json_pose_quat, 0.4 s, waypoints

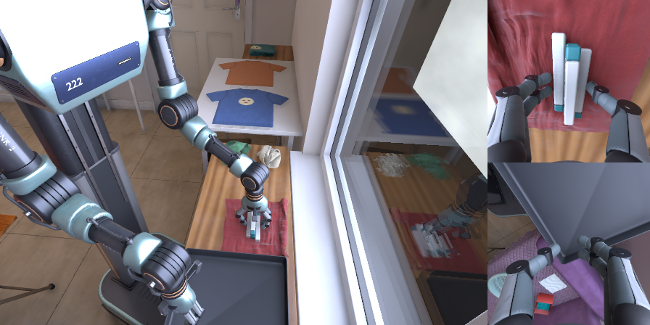R 425 -214 117, 0 0 -100, 100 -2 0, 26, tips 0 -22 145, 12 21 147, -12 21 147. L 433 178 17, 2 1 -100, -92 -40 -2, 52, tips 0 35 145, 12 -34 147, -12 -34 147. Base. Camera 675 -385 846, -34 67 -66, 89 46 1
{"right": {"position": [0.425, -0.214, 0.117], "rotation": [0.002, -0.715, -0.699, 0.000], "gripper": 0.026, "thumb": [0.000, -0.022, 0.145], "index": [0.012, 0.021, 0.147], "middle": [-0.012, 0.021, 0.147]}, "left": {"position": [0.433, 0.178, 0.017], "rotation": [0.009, -0.837, 0.547, -0.006], "gripper": 0.052, "thumb": [0.000, 0.035, 0.145], "index": [0.012, -0.034, 0.147], "middle": [-0.012, -0.034, 0.147]}, "base": [0.000, 0.000, 0.000]}

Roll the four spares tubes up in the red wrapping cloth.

{"right": {"thumb": [0.000, -0.022, 0.146]}, "left": {"position": [0.358, 0.218, 0.017], "index": [0.012, -0.033, 0.147], "middle": [-0.012, -0.033, 0.147]}}
